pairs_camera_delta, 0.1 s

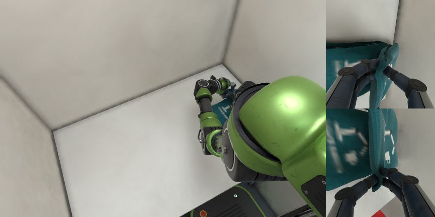R 425 9 1137, 55 15 82, 69 -64 -34, 0, tips 0 -11 145, 12 5 147, -12 6 147. L 367 -90 1210, 59 21 78, 68 -65 -34, 2, tips 0 11 144, 12 -9 146, -12 -8 147. Base. Camera 1107, -4 -58 -82

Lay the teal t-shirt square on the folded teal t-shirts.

R: position x=-18 y=+17 z=+9 rotation rx=-0.6 ry=+2.1 rz=-0.8 thumb thumb_x=+0 thumb_y=+33 thumb_z=-21 index index_x=+0 index_y=-27 index_z=-17 middle middle_x=+0 middle_y=-28 middle_z=-16 | L: position x=-19 y=+17 z=+9 rotation rx=+0.7 ry=+1.1 rz=-0.8 grip=-2 thumb thumb_x=+0 thumb_y=-31 thumb_z=-20 index index_x=+0 index_y=+25 index_z=-14 middle middle_x=+0 middle_y=+27 middle_z=-16 | base forward=+0 left=+0 turn_left=+0.0
